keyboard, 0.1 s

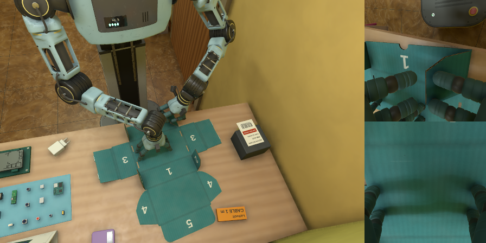R -21 902 389, 0 100 -1, 93 0 37, 112, tips 18 -66 131, 19 67 131, -19 67 131, -19 -66 131. L 29 870 521, -41 90 -15, 84 44 33, 16, tips 19 16 109, 19 -17 109, -19 -17 109, -19 11 108. Base. Camera 915, 9 86 51, 99 -11 0

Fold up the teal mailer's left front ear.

R> x10 L> a4 f10 s2 j1 z2
